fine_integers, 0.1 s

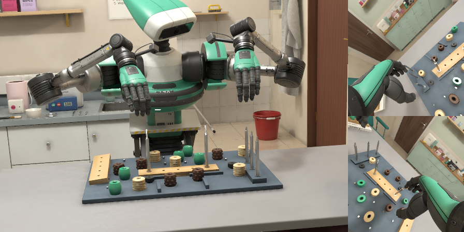R 495 -95 208, -2 6 -100, 97 25 0, 67, tips 15 5 124, 21 87 126, 4 88 125, -12 88 122, -28 95 107. L 532 207 238, -1 1 -100, -99 17 1, 66, tips 15 -6 124, 21 -87 126, 4 -88 125, -12 -88 122, -28 -95 107. Base. Camera 1998 -119 490, -98 8 -20, 9 99 -5
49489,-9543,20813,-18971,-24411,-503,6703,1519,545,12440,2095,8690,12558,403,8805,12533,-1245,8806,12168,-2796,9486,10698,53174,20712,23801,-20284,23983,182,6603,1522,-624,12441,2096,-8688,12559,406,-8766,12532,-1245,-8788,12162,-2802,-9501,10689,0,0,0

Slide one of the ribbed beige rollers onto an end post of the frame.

49534,-6479,16384,-19717,-23212,-1204,5994,1519,745,12440,2095,8590,12558,403,8505,12533,-1246,8206,12168,-2716,8492,10917,53608,20782,21960,-22209,22229,184,4529,1522,-1824,12441,2096,-7588,12559,406,-7566,12532,-1245,-7588,12162,-2702,-8001,10889,-1,-3,1
